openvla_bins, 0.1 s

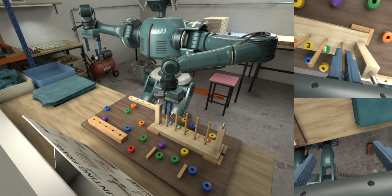R -323 -289 961, 3 85 52, -79 -30 53, 110. L 87 63 678, 2 86 51, -79 -30 53, 7. Base. Camera 530, -3 -85 -52

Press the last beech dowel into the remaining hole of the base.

128 128 128 128 128 128 255 127 124 125 128 128 128 0 128 128 128
